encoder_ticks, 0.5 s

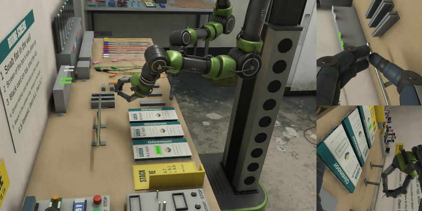R joints -38 -21 115 18 -68 -35, 339 109 917, 32 89 -32, 12 30 95, 126, tips 0 -75 145, 12 75 146, -12 74 147. L joints 9 -3 106 15 -88 -53, 554 169 924, 63 -60 -49, -31 38 -87, 0, tips 0 8 145, 12 -7 146, -12 -7 147. Torso joints 692. Base. Camera 590 1213 1463, -15 -85 -50, -99 15 5
1617,1812,3352,2251,1277,1649,126,0,-75,145,12,75,146,-12,74,147,2151,2009,3254,2220,1049,1440,0,0,8,145,12,-7,146,-12,-7,147,692,0,0,2048

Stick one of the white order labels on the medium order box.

1470,1993,3154,2253,1402,1722,126,0,-75,145,12,74,147,-12,74,146,2372,2030,3227,2178,918,989,0,0,6,145,12,-6,146,-12,-5,146,692,0,0,2048
